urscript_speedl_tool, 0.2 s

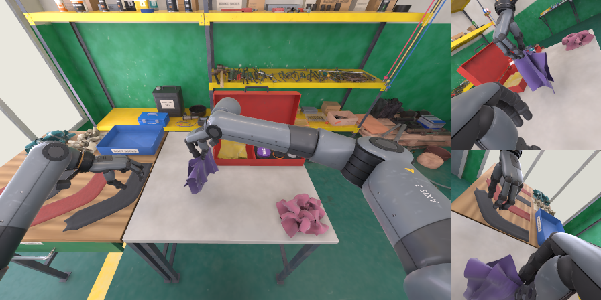R -100 438 452, 0 100 0, -94 0 35, 1, tips 15 32 124, 24 49 124, 6 50 126, -14 43 57. L -332 480 366, 17 98 1, -80 15 -58, 40, tips 17 -18 124, 26 -75 125, 6 -75 125, -13 -40 66. Base. Head 0 42. Camera 1461, 0 67 74, 100 0 0

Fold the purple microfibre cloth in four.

speedl(in_tool([-0.009, 0.001, -0.027, 0.00, 0.00, 0.00]), a=5) # right
rq_move(255) # right
set_thumb([0.000, 0.000, 0.000]) # right
set_index([0.000, 0.000, 0.000]) # right
set_middle([0.000, 0.000, 0.000]) # right
set_ring([0.000, 0.000, 0.000]) # right
speedl(in_tool([0.018, -0.043, -0.003, 0.17, 0.10, -0.15]), a=5) # left
rq_move(148) # left
set_thumb([0.000, 0.000, 0.000]) # left
set_index([0.000, 0.000, 0.000]) # left
set_middle([0.000, 0.000, 0.000]) # left
set_ring([0.000, 0.000, 0.000]) # left
set_base([0.000, 0.000, 0.00])
set_head([0.00, 0.00])
